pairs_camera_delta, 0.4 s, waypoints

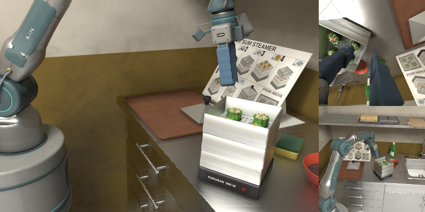R 197 -76 779, 19 94 28, 39 -33 86, 45. Camera 446, 2 -93 -37

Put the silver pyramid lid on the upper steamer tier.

position x=-9 y=-4 z=+147 rotation rx=+0.0 ry=-20.3 rz=-10.8
